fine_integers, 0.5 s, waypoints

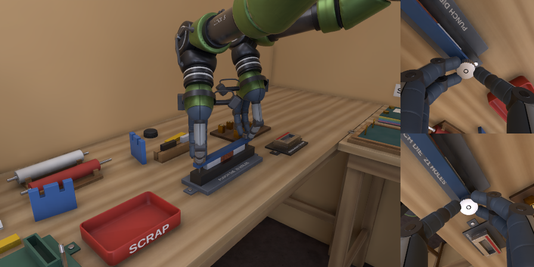R 522 -94 78, 0 1 -100, 88 -48 0, 15, tips 0 -17 144, 12 13 145, -12 17 146. L 522 90 79, 0 0 -100, -70 71 0, 15, tips 0 17 144, 12 -17 146, -12 -14 145. Base. Camera 121 535 368, 62 -69 -37, -75 -67 0
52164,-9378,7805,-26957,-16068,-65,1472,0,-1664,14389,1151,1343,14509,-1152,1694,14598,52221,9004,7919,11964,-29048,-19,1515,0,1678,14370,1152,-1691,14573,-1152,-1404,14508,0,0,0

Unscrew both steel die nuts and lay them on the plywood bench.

52193,-9732,7823,-17823,-25872,35,0,0,444,13392,1151,18,14003,-1152,-129,13903,52225,8648,7944,23223,-21067,18,18,0,-412,13380,1151,44,13819,-1151,-167,14018,0,4,0
